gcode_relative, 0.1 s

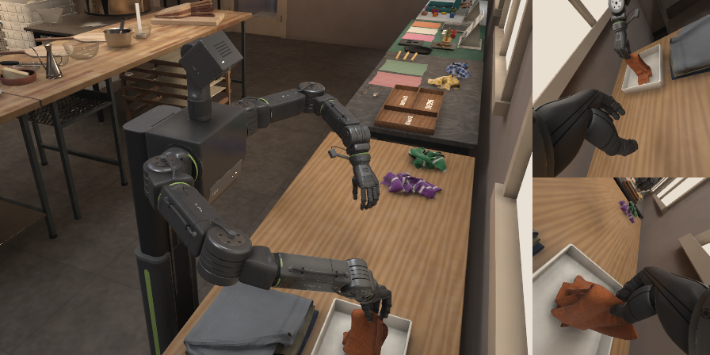R 605 -140 970, 19 -4 -98, 19 98 0, 2, tips 13 29 105, 18 43 106, 7 44 106, -11 40 103, -23 40 92. L 475 212 1062, 0 0 -100, -65 76 0, 44, tips 13 -11 105, 18 -68 106, 3 -68 106, -11 -68 102, -23 -70 92. Base. Camera 698 -1024 1836, -35 80 -49, 91 41 1

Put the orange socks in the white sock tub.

T1 G91 G1 X1.1 Y-6.3 Z-5.8 A-0.1 B-0.7 C0.1 S0.0
T2 G91 G1 X0.0 Y0.0 Z0.0 A0.0 B0.0 C0.0 S44.8
